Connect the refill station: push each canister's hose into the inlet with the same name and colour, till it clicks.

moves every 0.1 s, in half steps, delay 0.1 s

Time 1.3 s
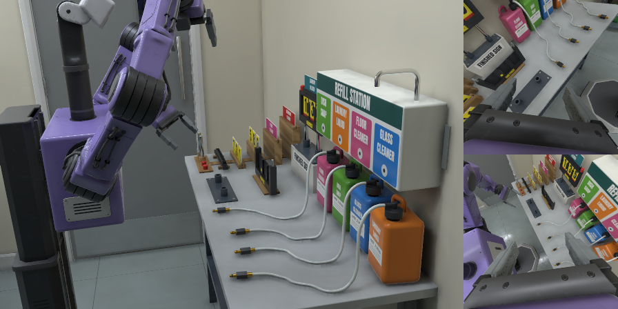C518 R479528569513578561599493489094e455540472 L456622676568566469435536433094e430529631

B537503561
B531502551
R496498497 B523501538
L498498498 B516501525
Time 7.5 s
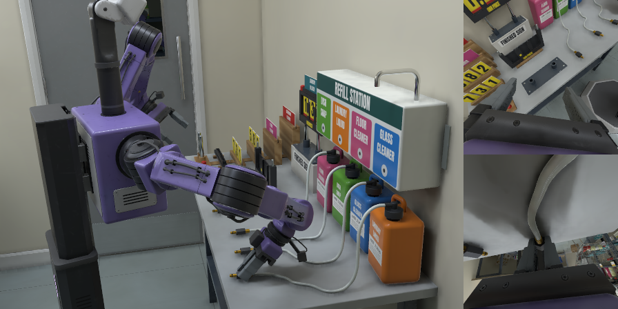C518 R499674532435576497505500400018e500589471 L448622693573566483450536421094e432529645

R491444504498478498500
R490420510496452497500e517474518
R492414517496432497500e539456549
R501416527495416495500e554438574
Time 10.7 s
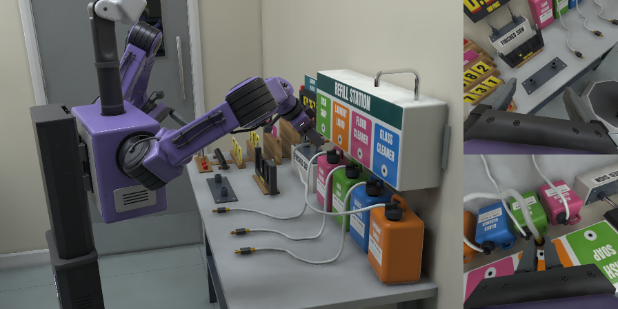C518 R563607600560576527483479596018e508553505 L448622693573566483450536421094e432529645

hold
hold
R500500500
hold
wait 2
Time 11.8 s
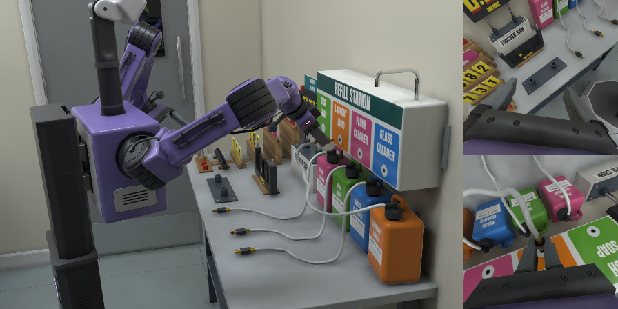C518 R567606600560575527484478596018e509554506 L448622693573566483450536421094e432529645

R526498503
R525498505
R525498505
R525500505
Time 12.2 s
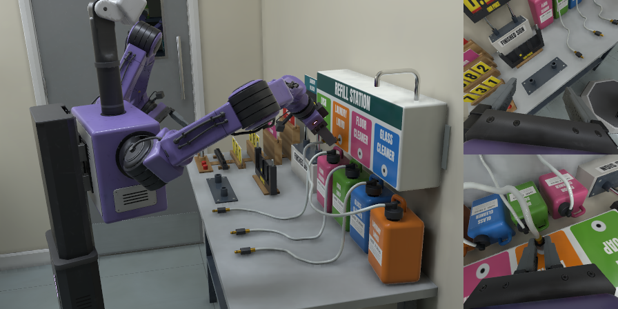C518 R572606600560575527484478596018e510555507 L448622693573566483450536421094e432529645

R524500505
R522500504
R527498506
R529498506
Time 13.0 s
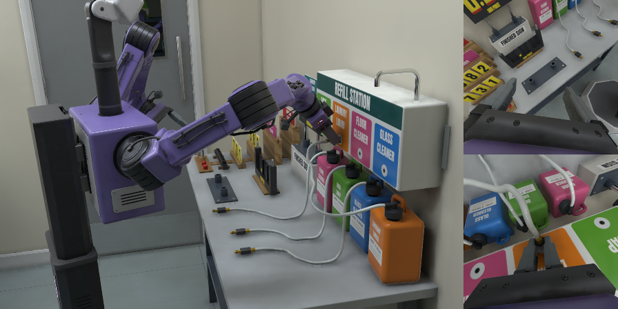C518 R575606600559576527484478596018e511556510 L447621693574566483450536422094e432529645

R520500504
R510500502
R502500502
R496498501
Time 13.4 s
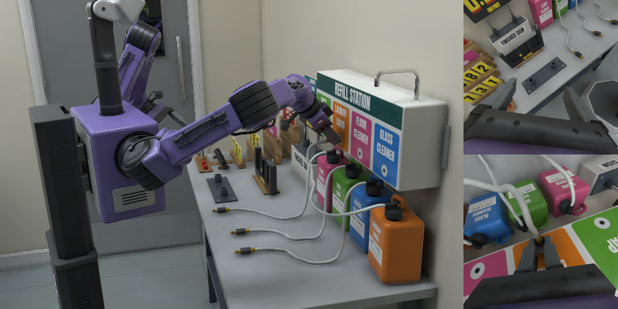C518 R575606600559576527484478596018e511556509 L448621693573566483450536421094e432529645

R496498501
hold
hold
R498498502
R500498502500500498528
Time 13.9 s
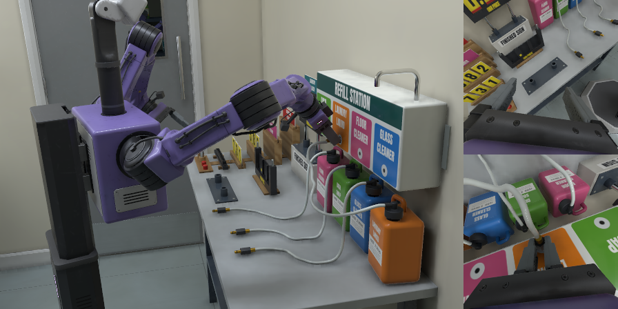C518 R575606600560575527484478596018e510555508 L449622693573566483450536421094e433529645

hold
hold
R500500500
hold
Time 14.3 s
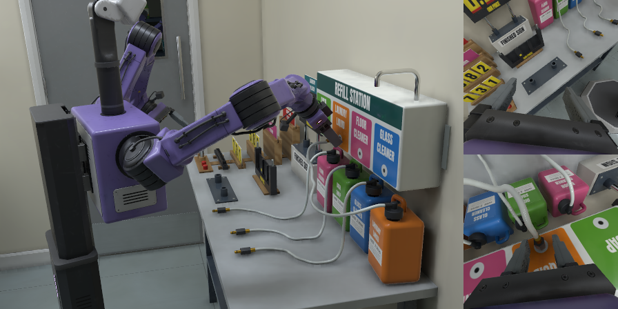C518 R575605601560575527483478596046e510555508 L448622693573566483450536421094e432529645

hold
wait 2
R478484496
R453470492500504500500
R417462495500520500500
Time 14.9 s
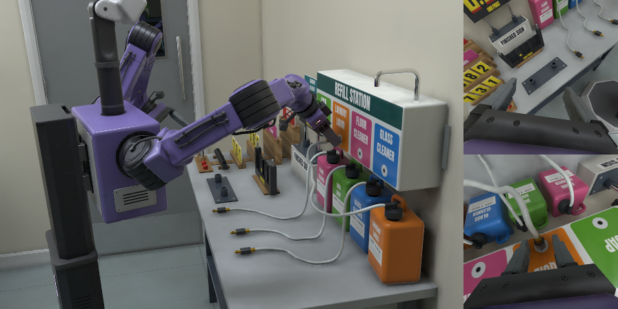C518 R573604600560575527484478596046e510555508 L449622694573566483450536421094e432529645

R392468500498540502500
R383482511495562503500
R384496517493578503500
R387508522493586503500
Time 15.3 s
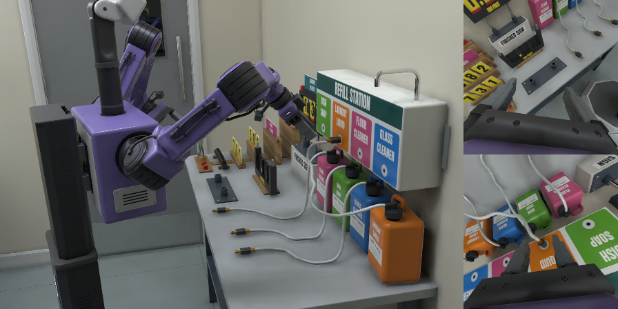C518 R554599601565576510510479597046e504546512 L448622693573566483450536421094e433529645

R387516524493588503500
R385524525495588505500
R382532529495588505500
R381540531497586505500
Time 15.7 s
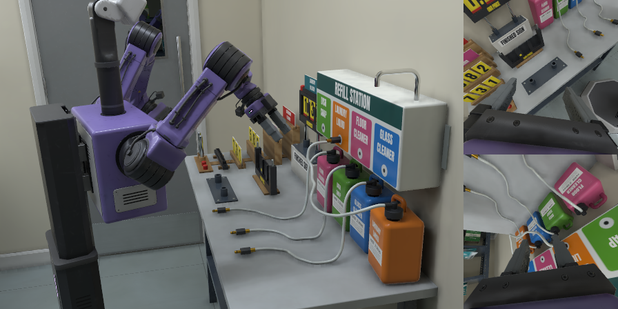C518 R534602605558577472560483578046e496538537 L448622693573566484450536421094e433529645

R383544535497586505500
R386552536498586508500
R390556537500586508500
R394564538501586506500
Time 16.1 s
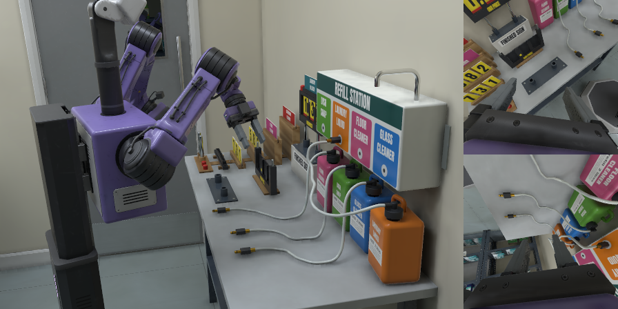C518 R513611612532578446593487536046e490543559 L448622694573566483450536421094e433529645

R400568539501586506500
R406574540503586507500
R414576542505588507500
R423582539505590507500
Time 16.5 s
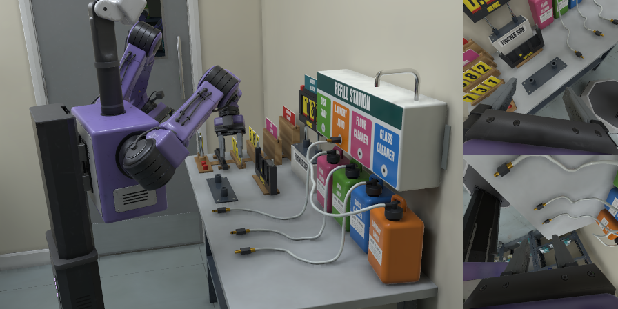C518 R494623619497579439598491482046e490556571 L448622694573566483450536421094e433529645

R435584538505590505500
R448588536507590506500
R460588537507592504500
R475590534509592504500
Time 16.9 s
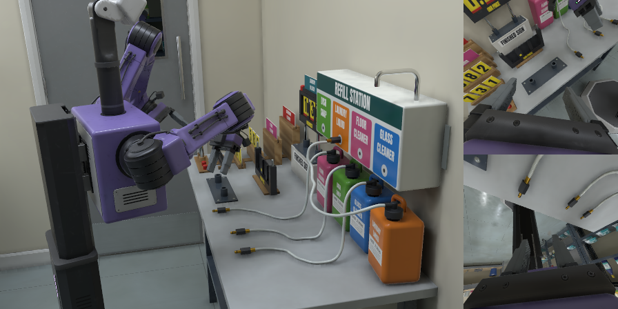C518 R482638626463580452574494433046e499573572 L448622694573566483450536421094e432529645

R489588533508592502500
R508582528508582500500
R520574522508570500500
R529560516506546499500
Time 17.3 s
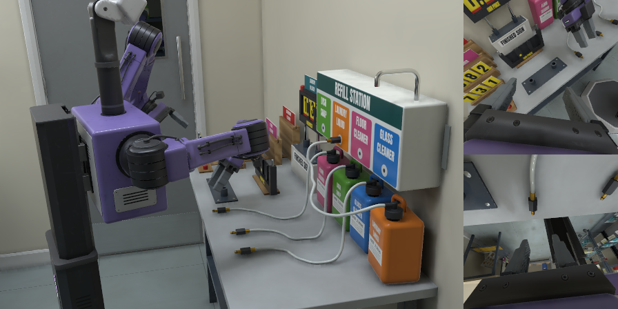C518 R481654632444580481528497404046e510589562 L448622693573566483450536421094e432529645

R528546512504526499500
R523528509
R513516505
R508506502
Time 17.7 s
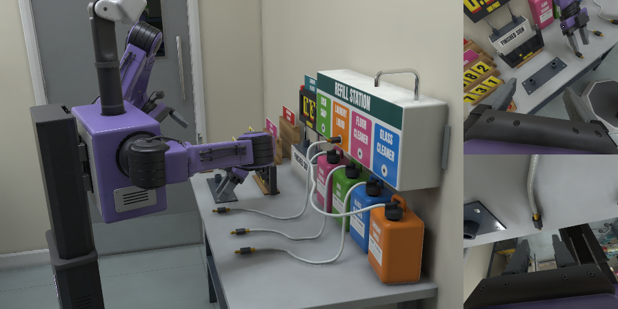C518 R485661634442581492512499401046e512596557 L448622693573566483450536421094e432529645

hold
hold
hold
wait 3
R498524500500502500500
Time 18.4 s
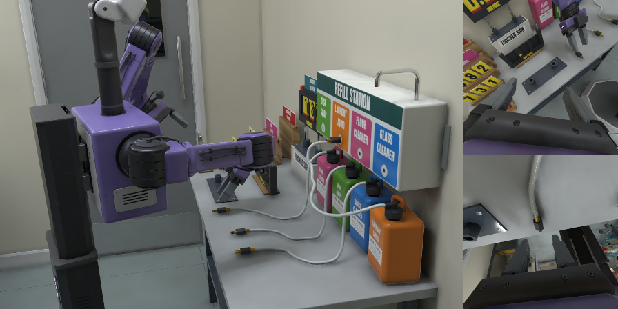C518 R486662634442581493512500401046e512596557 L448622693573566483450536421094e432529645

R498546500
R498560500500502502500
R500554500502502502486
R500542500
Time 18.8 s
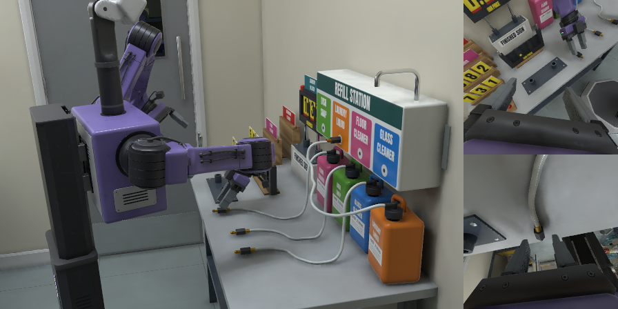C518 R486670634441581493511500401046e511600558 L448622693573566483450536421094e432529645

R500528500
R500516500500500498500
hold
hold
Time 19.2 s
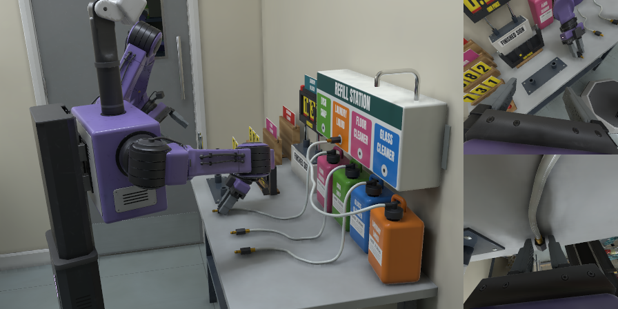C518 R485675634441581494511500401032e511604558 L448622693573566483450536421094e432529645

R500500498500500500468
hold
hold
hold
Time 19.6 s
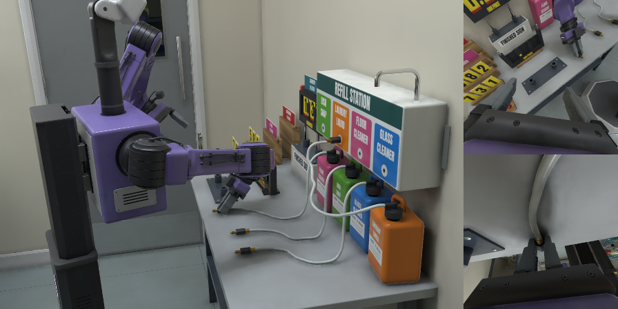C518 R486675634441581494511500401018e511604558 L448622693573566483450536421094e432529645

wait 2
R489476496500492500500
R482450490500480500500
R480422480500458500500
R488414471500436500500
R500410461500424500500
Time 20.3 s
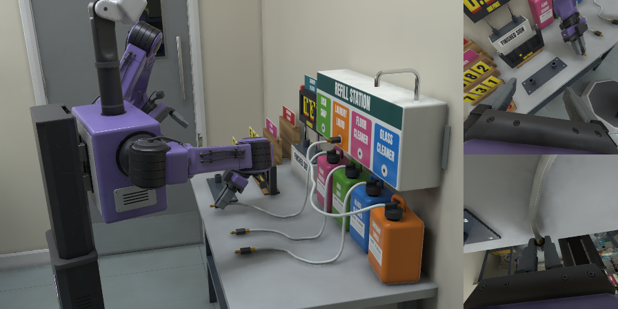C518 R483667632443581487522501403018e511599559 L449622693573566483450536421094e432529645

R512412453498418500500
R525414446498418500500
R535418440498418500500
R546420434498418500500
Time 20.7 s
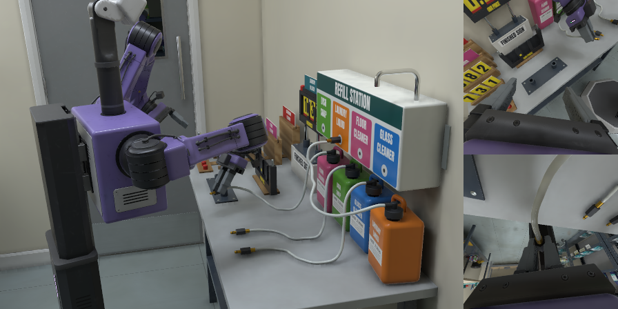C518 R484652625456581462566500424018e508584565 L448622694573566483450536421094e432529645

R553424431498418500500
R562426427498418500500
R566430426500418500500
R573432423500420500500
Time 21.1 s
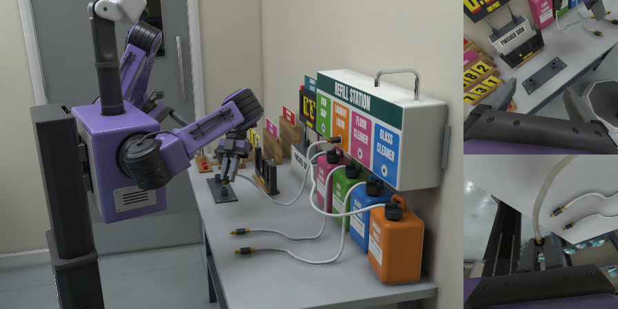C518 R493638612480581445594500466018e505568563 L448622694573566483450536421094e432529645

R575436422500420500500
R582440421498422500500
R583444423498420500500
R587446424498422500500
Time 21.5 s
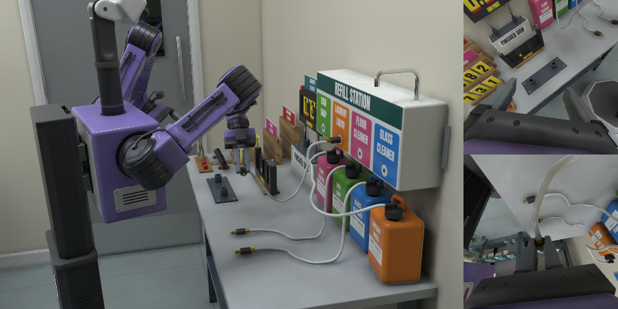C518 R507626598508582443599500515018e503552551 L448622693573566483450536421094e432529645

R589450426500422498500
R591454427500422498500
R592458431500420500500
R593462433500420500500
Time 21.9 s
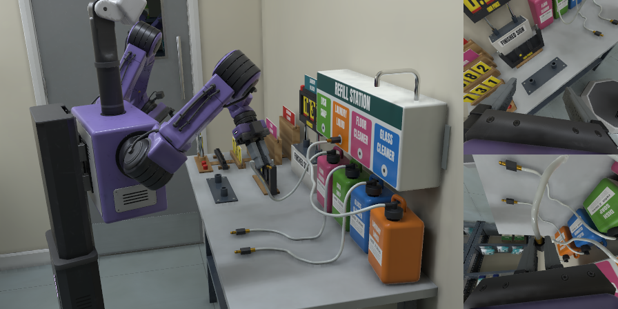C518 R522617585535581454580500560018e501542532 L448622694573566483450536421094e432529645

R594466440500420500500
R595470444500420500500
R596474450500420500500
R596478459500420500500
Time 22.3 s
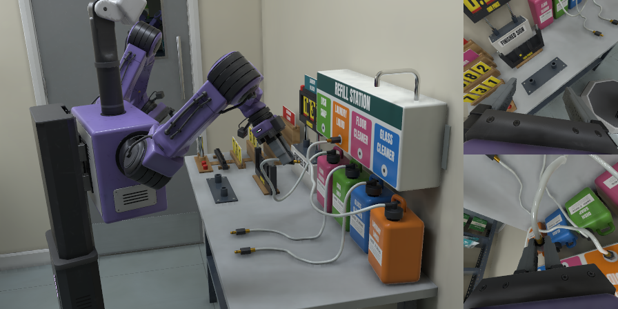C518 R539611573553582476541500591018e499541507 L448622693573566483450536421094e432529645

R597482467500422500500
R597484477500436498500
R591490484500454500500
R577494493500474500500
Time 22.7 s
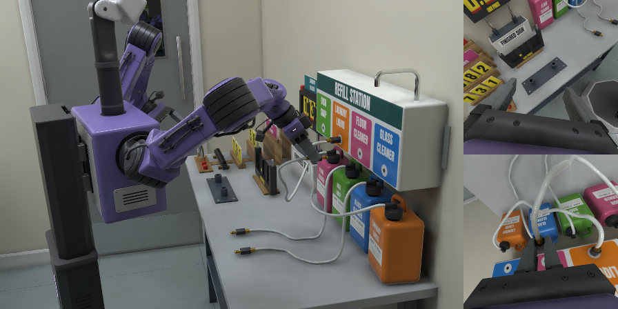C518 R557608566557582503495500600018e498551487 L448622693573566483450536421094e432529645

R559496502
R536496505
R518498504
R506498501
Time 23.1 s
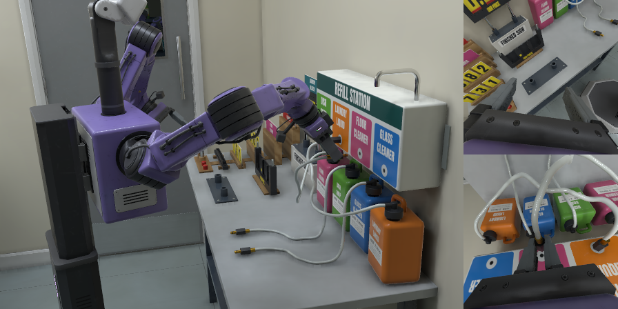C518 R568607566557582509483500599018e500554486 L449622693573566483450536421094e432529645

hold
R500500500
hold
hold
hold
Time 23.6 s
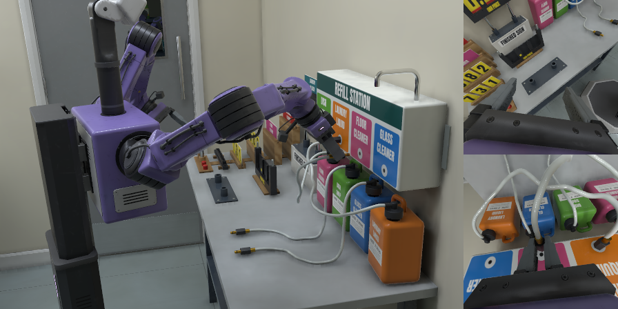C518 R569607566557582509483500599018e500554487 L448622693573566483450536421094e432529645

hold
R511498496
R524496495502500498500
R531496496
R531498498
